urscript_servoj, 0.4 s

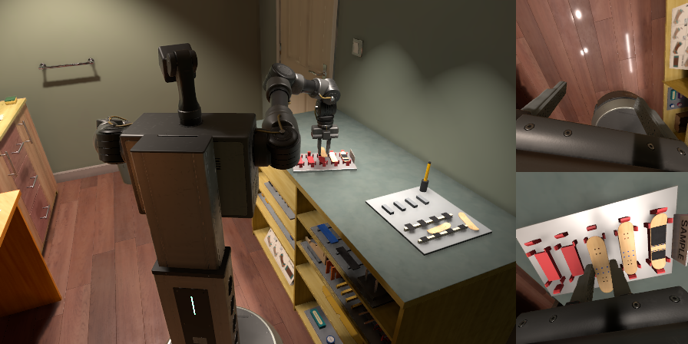R joints 106 -9 117 85 67 19 7, 567 -416 916, -1 0 -100, 13 -99 0, 25. L joints 74 36 -94 79 -74 -10 132, 550 314 734, 0 0 -100, 0 -100 0, 110. Torso joints 696. Camera -863 -307 1650, 85 11 -51, 11 -99 -4
servoj([1.8567, -0.1560, 2.0398, 1.4831, 1.1711, 0.3249, 0.1207]) # right
rq_move(196) # right
servoj([1.2888, 0.6286, -1.6490, 1.3757, -1.2860, -0.1751, 2.3020]) # left
rq_move(0) # left
set_torso([0.696])

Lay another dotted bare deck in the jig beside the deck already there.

servoj([1.8478, -0.1583, 2.0469, 1.4752, 1.1643, 0.3097, 0.1271]) # right
rq_move(201) # right
